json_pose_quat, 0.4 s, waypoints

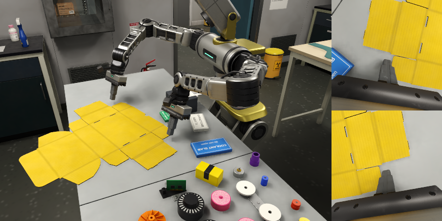R 530 -189 35, 31 13 -94, 39 -92 0, 0. L 370 192 35, 32 13 -94, 39 -92 0, 0. Base. Camera 659 970 623, -28 -81 -51, -94 34 -2
{"right": {"position": [0.530, -0.189, 0.035], "rotation": [0.035, -0.965, -0.196, -0.169], "gripper": 0.000}, "left": {"position": [0.370, 0.192, 0.035], "rotation": [0.034, -0.965, -0.195, -0.172], "gripper": 0.000}, "base": [0.000, 0.000, 0.000]}

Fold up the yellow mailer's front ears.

{"right": {"position": [0.528, -0.186, 0.009]}, "left": {"position": [0.371, 0.188, 0.009], "rotation": [0.033, -0.965, -0.195, -0.173]}}
